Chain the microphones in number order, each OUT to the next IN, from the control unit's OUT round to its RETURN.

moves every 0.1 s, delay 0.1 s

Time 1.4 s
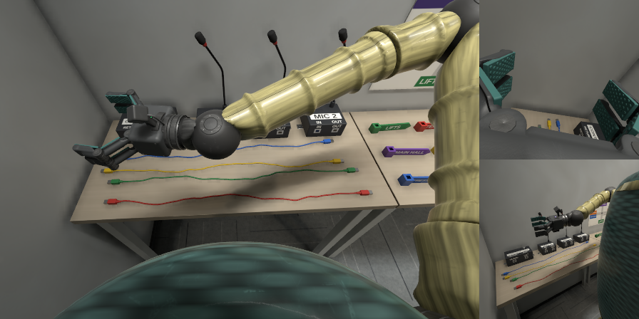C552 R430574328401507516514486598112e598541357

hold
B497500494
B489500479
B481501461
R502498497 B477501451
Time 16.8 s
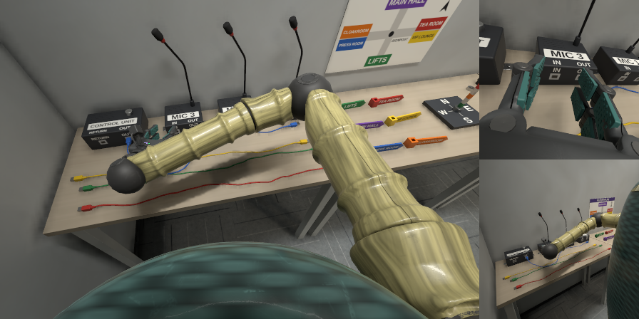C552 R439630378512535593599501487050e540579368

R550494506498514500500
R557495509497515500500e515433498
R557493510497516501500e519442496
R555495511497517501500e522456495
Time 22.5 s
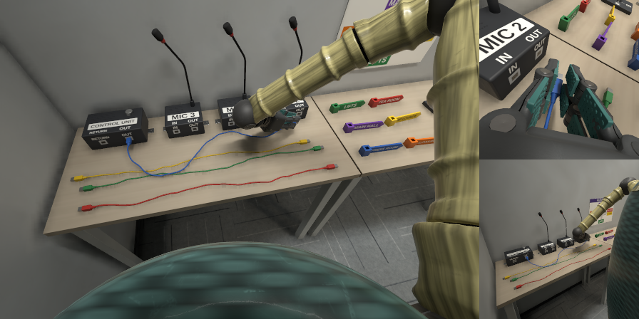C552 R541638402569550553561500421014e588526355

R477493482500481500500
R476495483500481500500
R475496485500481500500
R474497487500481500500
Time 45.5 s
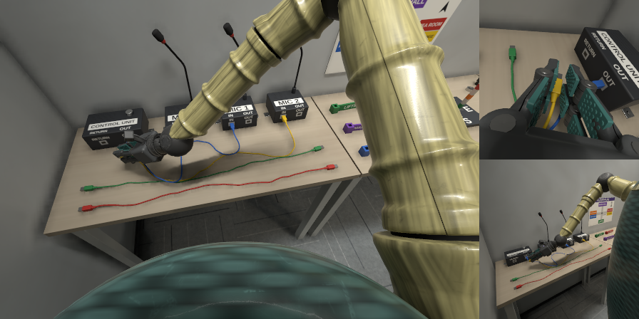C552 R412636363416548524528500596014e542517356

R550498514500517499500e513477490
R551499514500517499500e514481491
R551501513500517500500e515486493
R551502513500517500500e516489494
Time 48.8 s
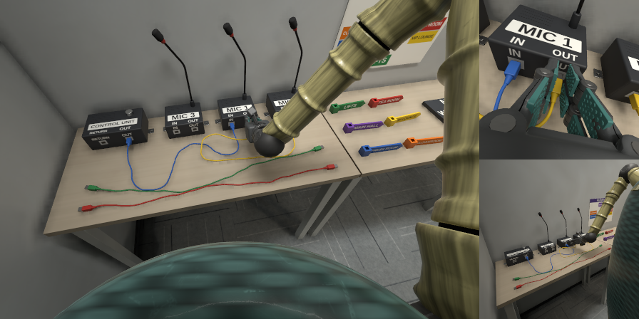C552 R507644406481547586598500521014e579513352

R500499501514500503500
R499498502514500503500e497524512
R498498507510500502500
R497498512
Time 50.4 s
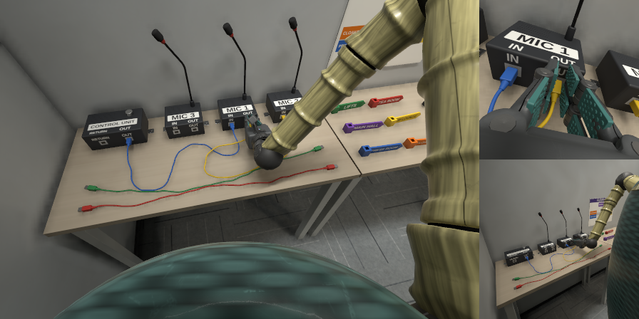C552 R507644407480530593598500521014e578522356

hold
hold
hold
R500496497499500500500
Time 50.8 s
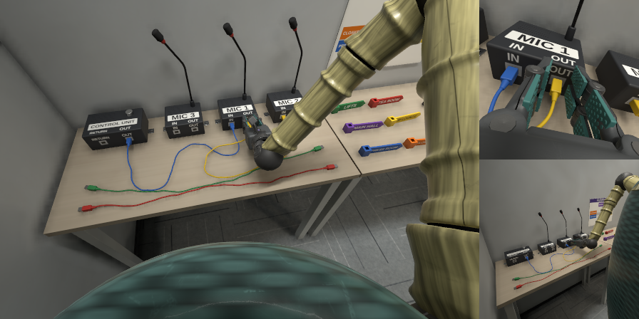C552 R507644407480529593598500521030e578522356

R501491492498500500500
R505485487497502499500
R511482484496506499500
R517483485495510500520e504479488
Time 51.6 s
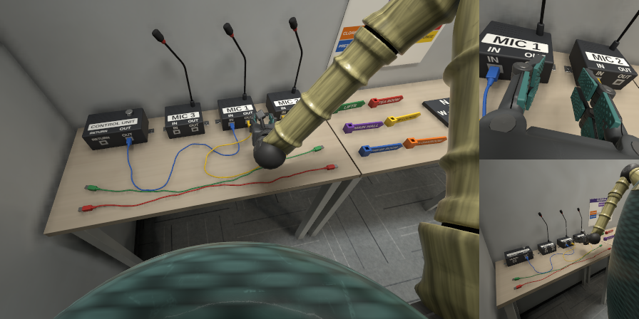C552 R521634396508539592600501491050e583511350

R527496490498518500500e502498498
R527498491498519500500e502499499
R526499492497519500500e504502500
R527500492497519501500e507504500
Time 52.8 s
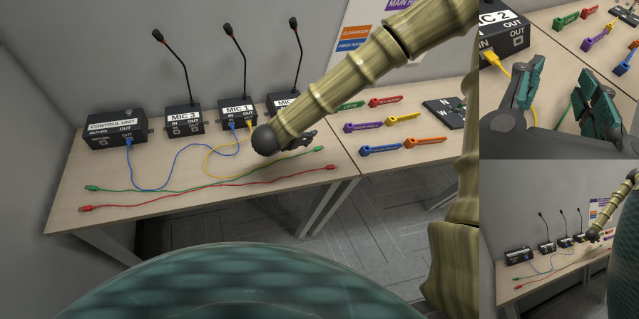C552 R557638385569549554562500421050e596518349

R524507493498516502500
R519506494499513501500
R513504495500509501500
R507502497500505500500
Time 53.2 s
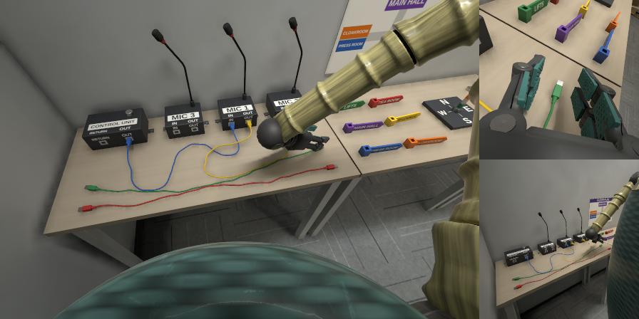C552 R564640383576551541547500412050e602522348

R503500499500502500500
hold
hold
R499500500
hold
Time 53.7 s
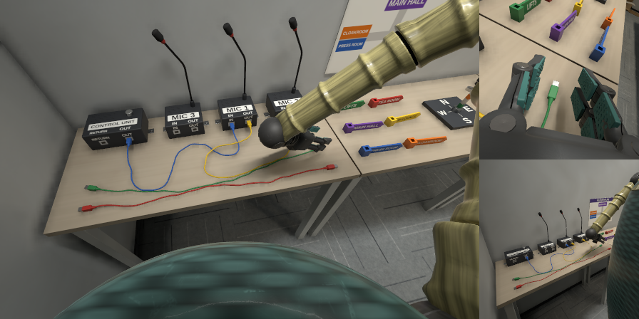C552 R564640383576551540546500411050e602522348

hold
hold
hold
R499504500500503500480
R500510500500505500500
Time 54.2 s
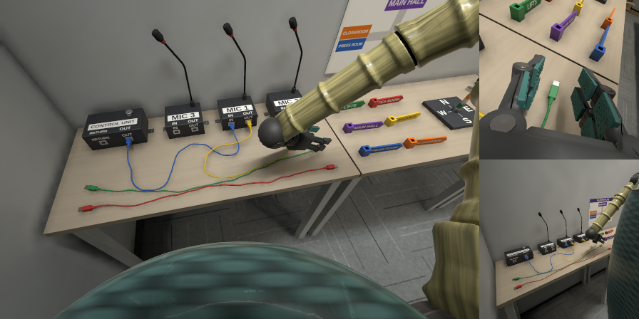C552 R564641383577551539545500411047e602523349

R502518501500506500500
R505522501500505500500
R506519502500503500500
R505513502
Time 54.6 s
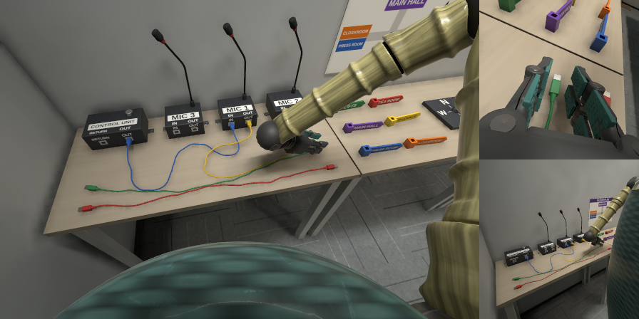C552 R566649383579551533539500408030e601530352

R502506501
hold
R500501499499500500470
hold
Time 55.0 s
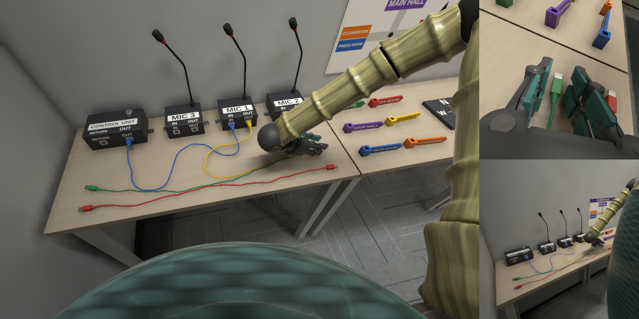C552 R567650384580551533538499408017e601531352

R500501500
hold
R500499500
R500493499500498500500
R500486499501496500500
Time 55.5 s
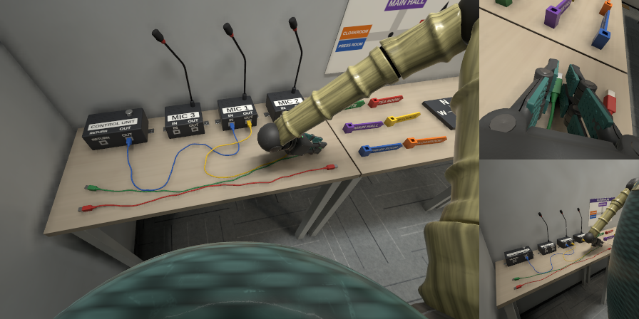C552 R567649384579551533539499408014e601530352

R499481500501491500500
R498481504500487500500
R498486507500484500500
R498491509500482500500
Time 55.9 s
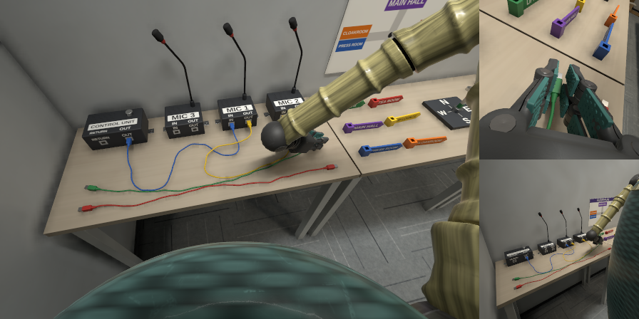C552 R566642385572551547555500416014e604522347

R498494509500482500500e507484489
R497494509500482500500
R496494509500481500500
R497495509500481500500
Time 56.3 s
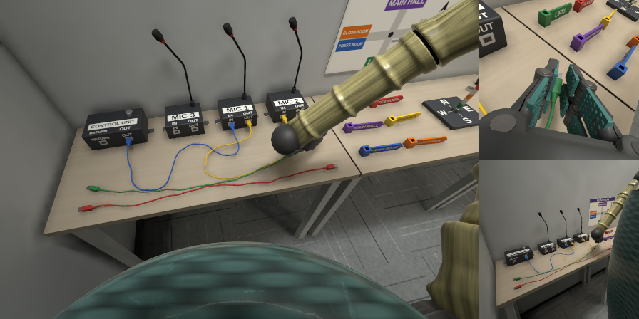C552 R565640389557551565575500434014e608516342

R498496509500482500500
R498497508500482500500
R497498508500482500500
R497499508500482501500e518494485
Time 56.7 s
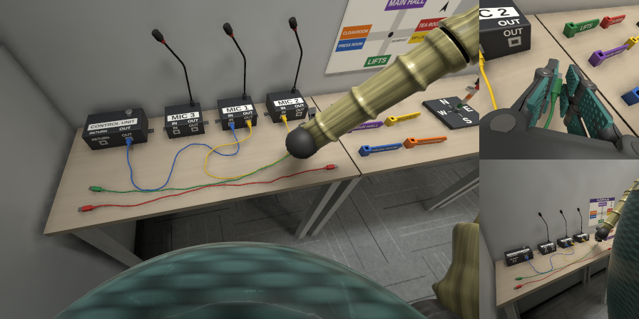C552 R564639393537551577590499457014e615513337

R498499508500482501500e518494484
R498500507500481500500e521496483
R497500507501481500500e522499483
R498501507500482500500
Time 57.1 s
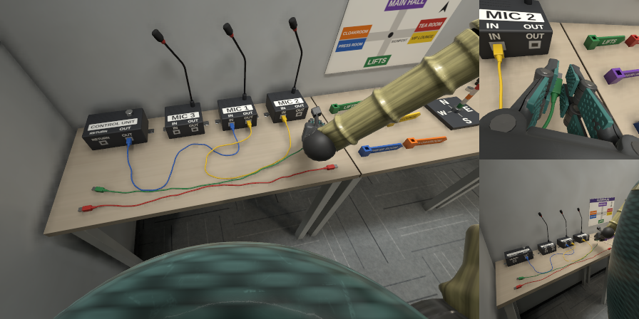C552 R563639396515551585598500483014e623511330

R498502508500482500500
R497502509500482500500
R497505511500483501500
R497508514500485501500e517510491
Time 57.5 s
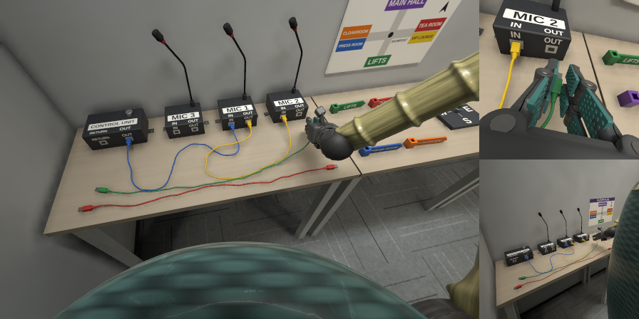C552 R561640400493551586600500508014e632513324

R497509514500489500500
R497508512500493500500
R498504507500496500500
hold
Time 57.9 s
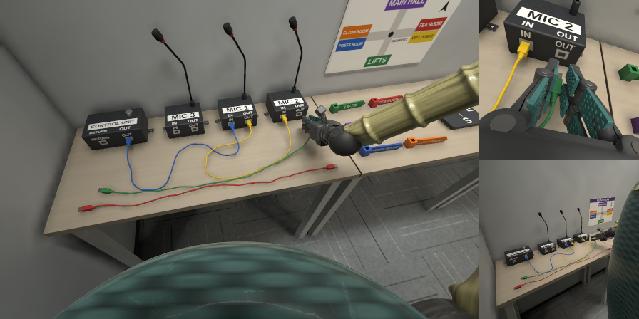C552 R561643405483551584598500520014e635516323

hold
hold
hold
R498500509498500500500
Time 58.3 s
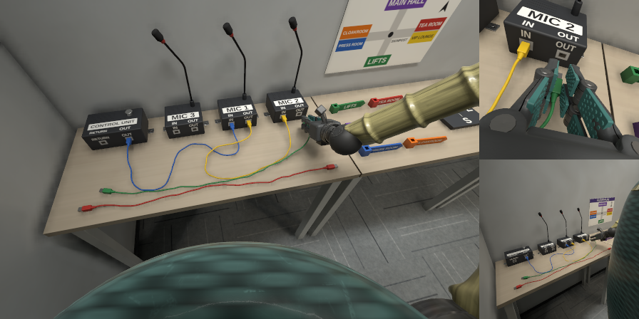C552 R561643405482551584598500521014e635516323

R496500517497500500500
R495500521497500499500
R496499519
R497499514e489497508
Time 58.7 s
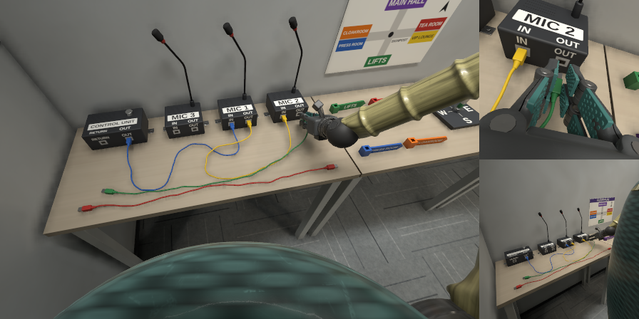C552 R559643413483554582598500521014e630515326

R498500510
R498500508
R498500506501500500500
R499499504506500501500
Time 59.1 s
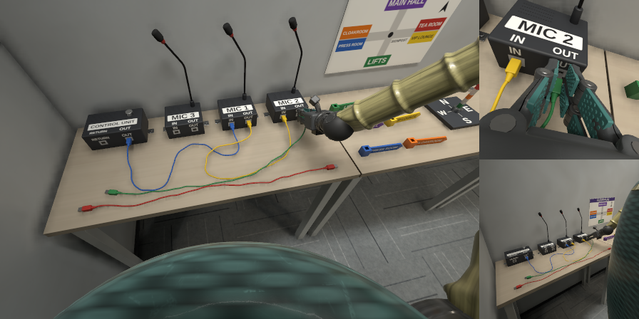C552 R558643417483554582598500520014e627515329

R499499501512500503500
R500498501516500504500
R500497502516500503500
R499496506511500502500e510522502
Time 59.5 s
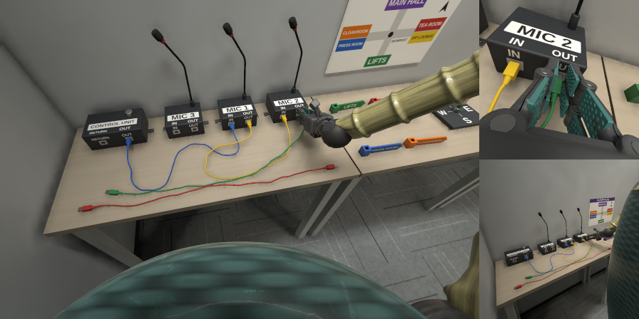C552 R558644416481541589598500520014e635527328

R497497510506500501500e499510506
R496498514
R497498515
R498498513
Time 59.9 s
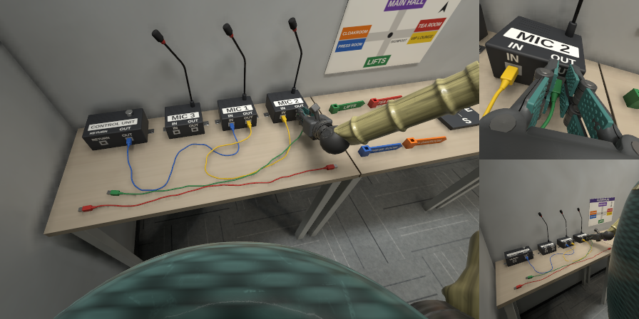C552 R558644419481537591598500520014e635529330

R498498511
R499498506
R500499501
R500499499
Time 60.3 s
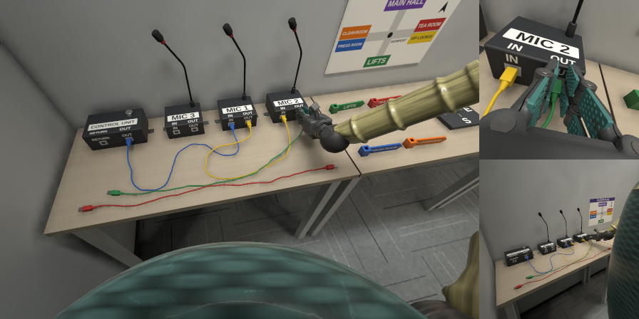C552 R558644418481536591598500521014e636529329

R500499498
hold
hold
R499499500500500500500
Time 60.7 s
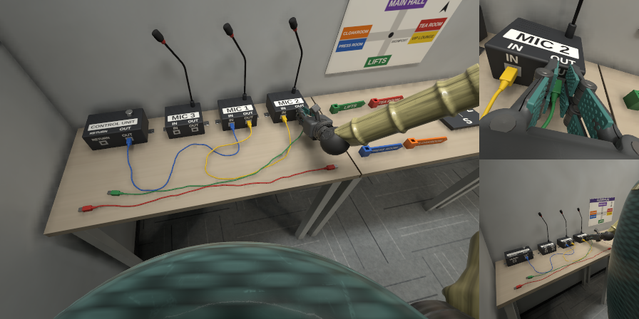C552 R558644418481535592598500521014e636530329

hold
R500499499
hold
R500500500
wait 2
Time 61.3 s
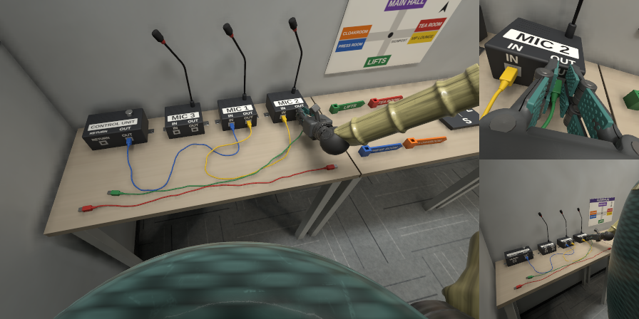C552 R558644418481535592598500521014e636531329

hold
R499500500500500500516
hold
hold
R500499500
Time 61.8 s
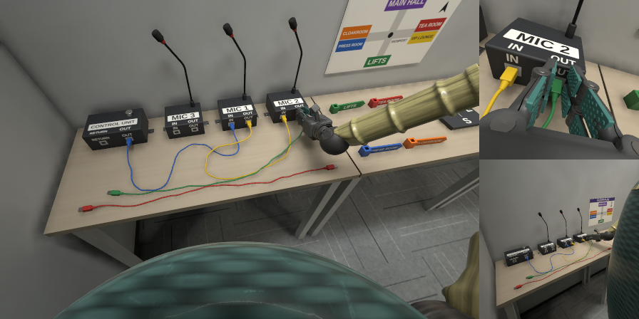C552 R558644418481535592598500521030e636531329

R500497498
R501492493499500500500
R500486487498500499520
R491482480497498499500
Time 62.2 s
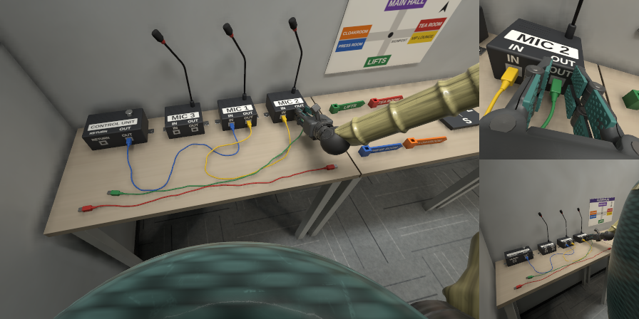C552 R558641415481536591598500521032e637527326

R479482476496495499500e495478492
R465487476497492499500e489481500
R454492476498489499500e484488508
R450494476499488500500e482492512
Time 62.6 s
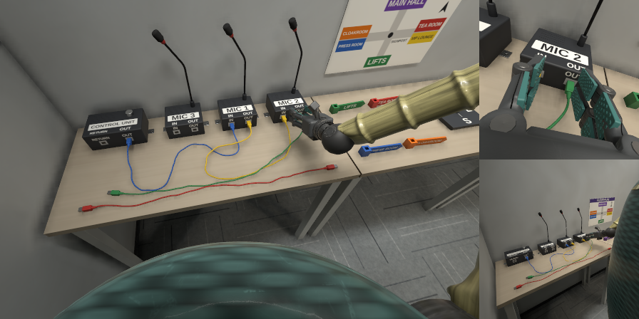C552 R545635405471540587595500531050e634520326

R450494477499488500500
R450494476499488500500
R449494476499488500500e477493514
R450494476499488499500
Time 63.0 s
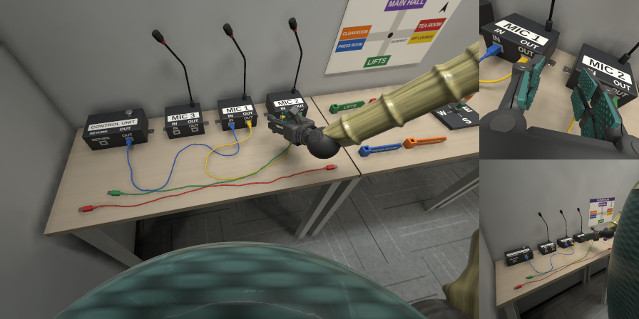C552 R523633395457541580588500547050e624517332

R450494477499488499500
R450496477499488499500e474495515
R450498477499488500500e470496517
R449499476499488500500e469497517
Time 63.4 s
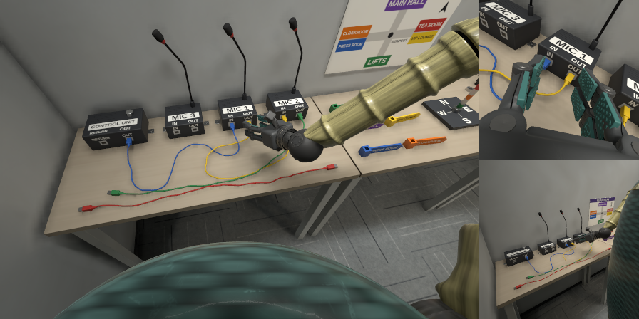C552 R505631386446543573580500560050e612514339

R449500476499488499500e468498517
R450500476499488499500e466499516
R450500476499488500500e465500516
R450502476499488500500e464502515
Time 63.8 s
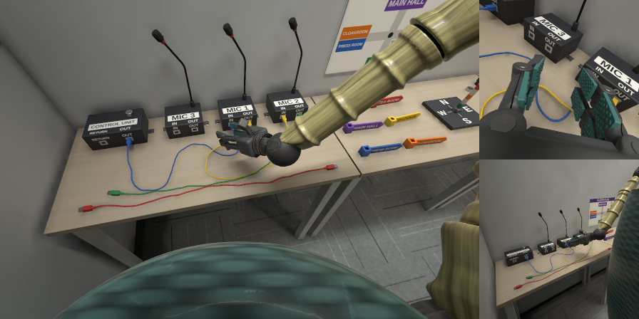C552 R483631376435544562569500573050e596513346

R451503476499488499500e463503514
R451503477500488499500e462503513
R450503477500488499500e461504513
R450505476499488499500e460505512
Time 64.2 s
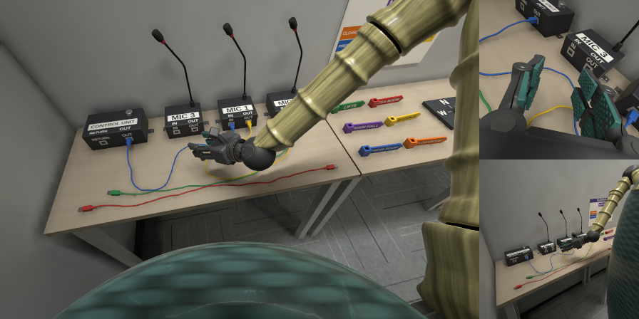C552 R462632365426546549555500583050e579514352

R451505476499488499500e459506510
R451505477499488500500e460507509
R451505477500488500500e460508508
R451506477500489499500
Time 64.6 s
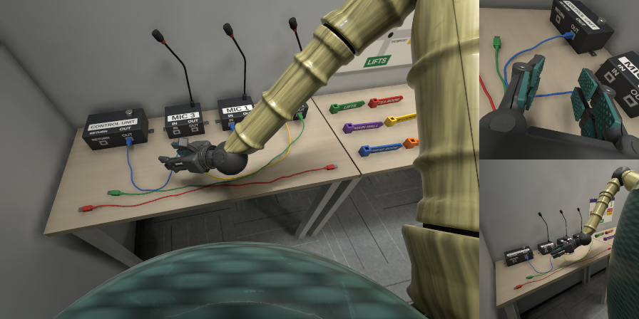C552 R438635354418547533538500593050e561516356

R451506476499489499500
R451506477499489499500e462511505
R453507478500489499500e461511503
R456507479500489499500e464511502
